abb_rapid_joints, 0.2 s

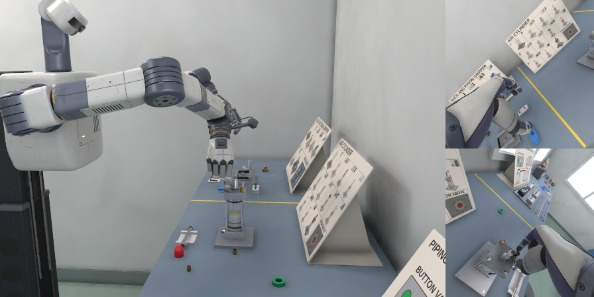R joints 103 0 -114 79 94 -103 157, 536 -23 174, 0 0 -100, 12 -99 0, 7, tips 16 32 124, 15 62 125, 6 45 63, -10 43 56, -22 42 51. L joints 120 84 -112 117 81 -62 26, 500 370 273, 0 0 -100, -98 17 0, 72, tips 15 -4 124, 23 -90 126, 6 -90 125, -10 -40 66, -21 -39 59. Torso joints 710. Base. Camera 629 -1146 517, -9 98 -20, 100 9 -1
T_ROB_R: MoveAbsJ [102.7,-0.2,-114.4,79.2,93.9,-103.1,157.1], vmax, fine, tool0;
T_ROB_R: g_MoveTo 6.5;
T_ROB_R: Set_thumb [16.3,31.9,124.3];
T_ROB_R: Set_index [15.4,61.7,125.5];
T_ROB_R: Set_middle [6.1,45.3,62.8];
T_ROB_R: Set_ring [-9.9,43.1,55.9];
T_ROB_R: Set_little [-22.0,42.0,51.0];
T_ROB_L: MoveAbsJ [120.5,83.7,-112.1,117.2,81.0,-61.9,26.4], vmax, fine, tool0;
T_ROB_L: g_MoveTo 71.7;
T_ROB_L: Set_thumb [14.9,-3.5,124.4];
T_ROB_L: Set_index [23.3,-90.2,125.6];
T_ROB_L: Set_middle [5.8,-90.3,125.4];
T_ROB_L: Set_ring [-9.6,-39.7,66.3];
T_ROB_L: Set_little [-21.0,-38.6,59.2];
Set_torso [710.5];
Set_base [0.0,0.0,0.0];

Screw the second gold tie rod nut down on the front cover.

T_ROB_R: MoveAbsJ [105.7,5.0,-115.5,92.9,81.2,-93.9,140.4], vmax, fine, tool0;
T_ROB_R: g_MoveTo 8.5;
T_ROB_R: Set_thumb [15.3,30.3,124.3];
T_ROB_R: Set_index [15.5,63.0,125.4];
T_ROB_R: Set_middle [6.1,43.4,69.0];
T_ROB_R: Set_ring [-9.9,41.5,61.1];
T_ROB_R: Set_little [-21.0,39.5,55.7];
T_ROB_L: MoveAbsJ [120.5,83.6,-112.1,117.2,80.9,-62.0,26.5], vmax, fine, tool0;
T_ROB_L: g_MoveTo 71.6;
T_ROB_L: Set_thumb [14.9,-3.8,124.4];
T_ROB_L: Set_index [23.3,-90.2,125.7];
T_ROB_L: Set_middle [5.8,-91.0,125.4];
T_ROB_L: Set_ring [-9.6,-39.8,66.5];
T_ROB_L: Set_little [-20.9,-39.0,58.4];
Set_base [0.0,0.1,0.0];
